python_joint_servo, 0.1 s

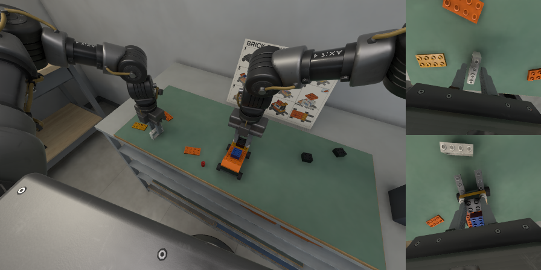R joints 108 -5 -117 90 -61 18 13, 503 8 104, 0 0 -100, -14 -99 0, 30. L joints 106 47 -125 109 -65 3 -45, 481 361 57, 0 0 -100, -25 -97 0, 29. Torso joints 775. Base. Head 19 52. Camera 122 25 584, 59 20 -78, 33 -94 0
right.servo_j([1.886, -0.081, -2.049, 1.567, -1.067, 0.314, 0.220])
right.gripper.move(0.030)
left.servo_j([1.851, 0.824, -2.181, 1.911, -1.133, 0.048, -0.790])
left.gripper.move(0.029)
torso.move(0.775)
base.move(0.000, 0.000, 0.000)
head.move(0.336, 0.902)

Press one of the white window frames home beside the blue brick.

right.gripper.move(0.000)
